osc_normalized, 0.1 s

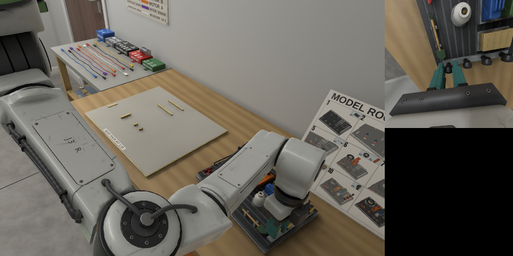R 687 -401 64, 0 0 -100, 99 -15 0, 21. Base. Camera 269 -532 649, 55 58 -60, 74 -67 3

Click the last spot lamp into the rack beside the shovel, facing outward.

[0.000, 0.000, -0.009, 0.000, 0.000, 0.000, 0.79, 0.000, 0.000, 0.000]
